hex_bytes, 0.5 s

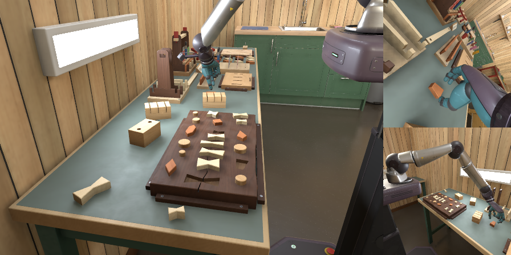R 87 372 1224, 24 97 -3, 11 0 99, 42, tips 15 19 124, 24 75 125, 6 75 125, -10 40 66, -21 39 59. Base. Camera 429, 0 43 90, 100 1 0

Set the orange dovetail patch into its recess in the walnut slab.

8307FD8E080080080095A7FF8227FA8007F38008007EC7FA800800800800800800800800800
